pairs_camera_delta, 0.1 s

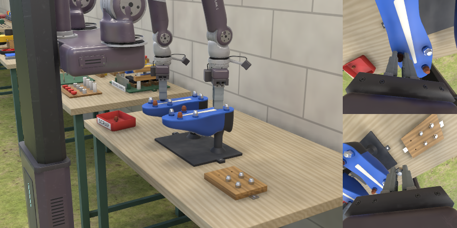R 151 -32 1471, 1 95 30, 7 30 -95, 16. L -32 -72 1741, 1 95 30, -2 30 -95, 16. Base. Camera 641, -1 -95 -30

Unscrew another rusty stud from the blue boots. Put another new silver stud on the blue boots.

R: position x=+0 y=+0 z=+0 grip=-4 | L: position x=-1 y=+0 z=+0 rotation rx=+0.0 ry=+0.5 rz=+0.2 grip=+15 | base forward=+0 left=+0 turn_left=+0.0
